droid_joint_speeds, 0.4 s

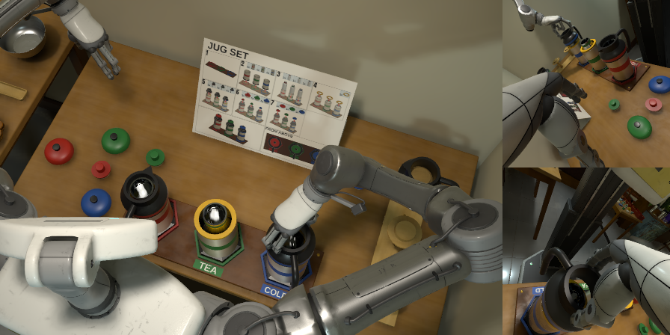R joints 87 64 -116 111 -48 56 66, 392 -193 271, -1 -1 -100, -85 53 0, 74, tips 11 7 134, 26 97 136, 7 98 135, -11 47 60. L joints 49 69 -42 80 117 -91 -86, 596 436 306, 1 0 -100, 26 97 0, 104, tips 9 10 133, 25 -113 135, 7 -113 135, -11 -44 71. Torso joints 858. Base. Camera -18 -285 1528, 38 18 -91, 42 -91 0

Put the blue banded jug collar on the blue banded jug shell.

[-0.11, -0.07, -0.02, -0.08, -0.04, -0.07, -0.04, 0.42, 0.000, 0.000, 0.000, 0.000, 0.000, 0.000, 0.000, 0.000, 0.000, 0.000, 0.000, 0.000, 0.00, 0.00, 0.00, 0.00, 0.00, 0.00, 0.00, 0.00, 0.000, 0.000, 0.000, 0.000, 0.000, 0.000, 0.000, 0.000, 0.000, 0.000, 0.000, 0.000, 0.000, 0.000, 0.000, 0.000]
